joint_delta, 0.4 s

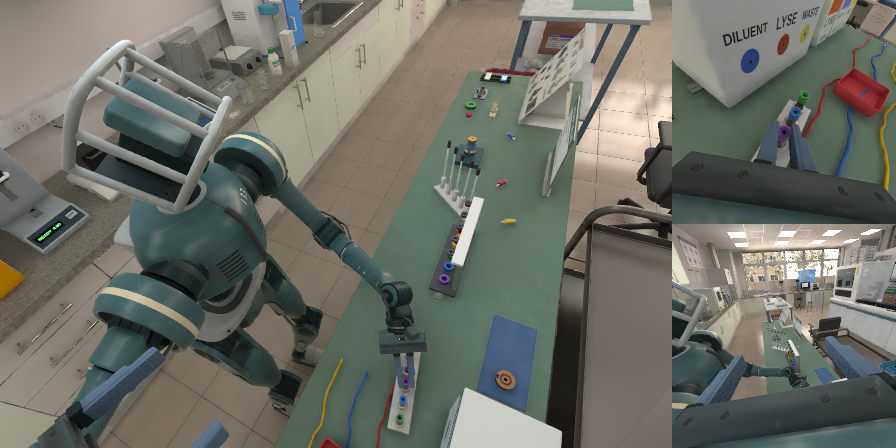R joints -16 83 69 103 -25 76 -40, 308 -332 603, 38 92 -10, 92 -36 15, 110. L joints 31 2 -39 77 -126 56 -42, 513 -117 60, 25 -78 -58, -95 -30 -1, 16. Torso joints 478. Base. Camera 512 -354 924, -27 60 -75, 95 28 -12

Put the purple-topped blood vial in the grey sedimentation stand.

R500501500500500499501500 L502533529613461565601494 B500500500
